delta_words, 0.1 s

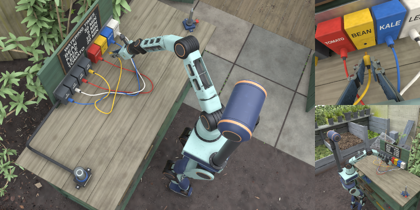R -167 1693 1132, -59 74 31, 46 0 89, 18. Base. Camera 1777, 5 90 42, 100 -6 0

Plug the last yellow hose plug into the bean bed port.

R left 4 up 3 away 5 ccw 1 close 18 B500500500
